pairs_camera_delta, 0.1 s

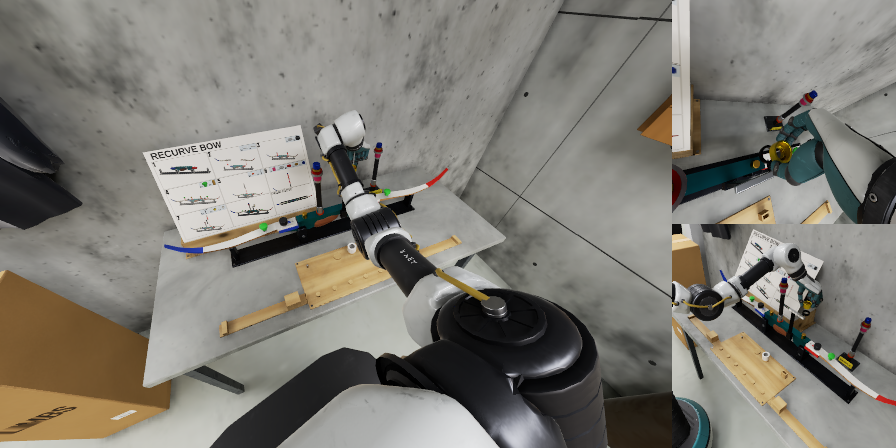R 58 -208 825, 1 68 74, 30 -71 64, 28, tips 15 25 124, 24 67 125, 7 68 125, -10 42 56, -22 42 51. Base. Head -34 47. Camera 756, 0 -68 -73

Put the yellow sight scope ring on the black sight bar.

position x=-1 y=+3 z=+9 rotation rx=+0.9 ry=+0.1 rz=+0.1 grip=-15 thumb thumb_x=+1 thumb_y=+15 thumb_z=-4 index index_x=-1 index_y=-6 index_z=-1 middle middle_x=+0 middle_y=-9 middle_z=-3 ring ring_x=+0 ring_y=+0 ring_z=+1 little little_x=+0 little_y=+0 little_z=+0 | base forward=+0 left=+0 turn_left=+0.0
